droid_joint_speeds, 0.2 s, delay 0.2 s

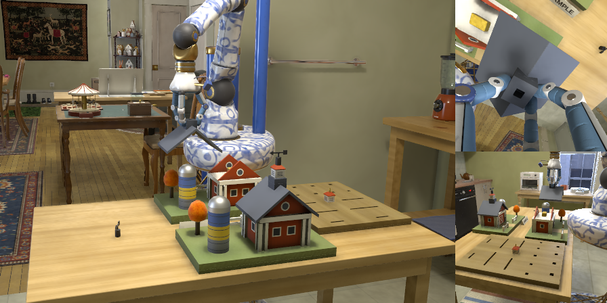R joints -48 14 -69 116 15 59 40, 414 -86 259, 0 0 -100, 38 -93 0, 23, tips 0 -39 146, 8 6 145, -9 5 145. Torso joints 581. Base. Camera 1902 88 488, -98 -3 -21, -3 100 2

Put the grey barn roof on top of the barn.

[-0.48, -0.08, 0.20, 0.32, -0.06, -0.34, 0.63, 0.94, 0.000, 0.000, 0.000, 0.000, 0.000, 0.000, 0.000, 0.000, 0.000, 0.000, 0.000, 0.000, 0.00]
